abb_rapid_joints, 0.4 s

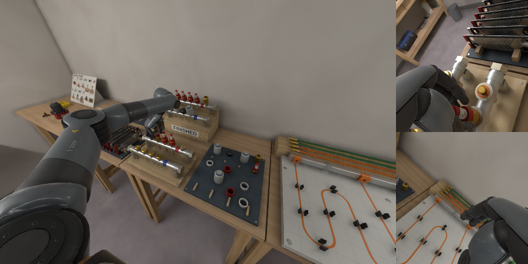R joints 74 138 -42 134 121 -68 27, 402 -365 403, -1 0 -100, 100 0 -1, 96, tips 17 -13 122, 29 106 123, 6 107 125, -18 107 121. L joints 75 66 -77 65 87 -106 156, 608 479 132, 16 -12 -98, 78 -60 20, 27, tips 17 -25 124, 25 -69 125, 6 -68 125, -13 -41 66. Torso joints 666. Base. Head 22 36. Camera 132 33 577, 75 30 -58, 37 -93 0
T_ROB_R: MoveAbsJ [74.4,138.3,-42.0,133.7,121.2,-68.1,26.8], vmax, fine, tool0;
T_ROB_R: g_MoveTo 96.0;
T_ROB_R: Set_thumb [16.9,-12.7,121.9];
T_ROB_R: Set_index [29.1,106.0,123.5];
T_ROB_R: Set_middle [5.6,107.0,124.6];
T_ROB_R: Set_ring [-18.0,106.8,121.1];
T_ROB_L: MoveAbsJ [74.7,65.7,-77.2,65.1,86.8,-105.9,155.8], vmax, fine, tool0;
T_ROB_L: g_MoveTo 27.5;
T_ROB_L: Set_thumb [16.7,-24.5,123.7];
T_ROB_L: Set_index [25.5,-68.6,124.9];
T_ROB_L: Set_middle [5.6,-68.4,124.6];
T_ROB_L: Set_ring [-13.1,-40.6,66.2];
Set_torso [665.7];
Set_base [0.0,0.0,0.0];
Set_head [22.0,35.6];

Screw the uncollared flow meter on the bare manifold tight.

T_ROB_R: MoveAbsJ [74.4,138.2,-42.1,133.7,121.2,-68.1,26.8], vmax, fine, tool0;
T_ROB_L: MoveAbsJ [74.8,63.2,-76.1,60.2,88.7,-108.1,162.3], vmax, fine, tool0;
T_ROB_L: g_MoveTo 27.2;
T_ROB_L: Set_thumb [16.8,-24.8,123.7];
T_ROB_L: Set_index [25.6,-68.4,124.9];
T_ROB_L: Set_ring [-13.3,-40.3,65.8];
